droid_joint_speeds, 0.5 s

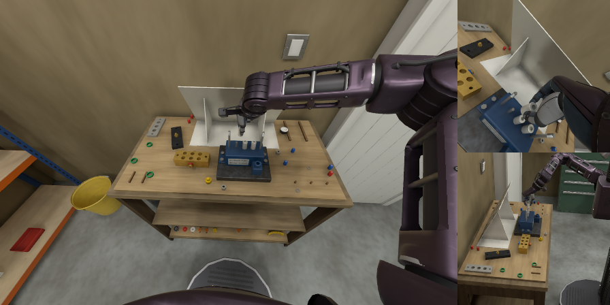R joints 114 24 -111 105 72 -61 76, 526 9 203, -1 -1 -100, 97 22 -1, 7, tips 13 25 104, 13 51 105, 5 38 54, -9 35 48, -18 35 43. Torso joints 660. Base. Head 6 49. Camera 129 8 538, 65 7 -75, 11 -99 0

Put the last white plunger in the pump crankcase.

[-0.11, -0.07, -0.03, -0.04, -0.12, 0.02, 0.09, 1.00, 0.000, 0.000, 0.000, 0.000, 0.000, 0.000, 0.000, 0.000, 0.000, 0.000, 0.000, 0.000, 0.000, 0.000, 0.000, 0.000, 0.000, 0.000, 0.000, 0.00, 0.00]
